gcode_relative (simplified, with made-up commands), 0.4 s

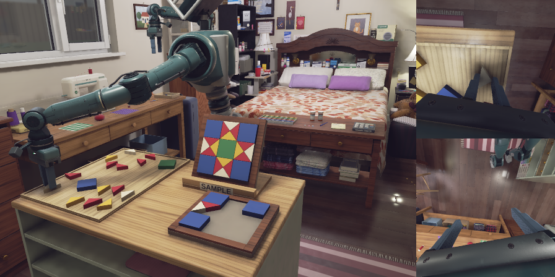R 343 -330 380, 0 0 -100, 0 100 0, 110. L 453 609 29, 0 0 -100, 85 -52 0, 27. Base. Camera -173 1464 461, 13 -94 -31, -99 -13 -3

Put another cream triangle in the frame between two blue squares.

T2 G91 G1 X-21.7 Y2.8 Z37.1 A0.1 B0.0 C5.6 S20.9
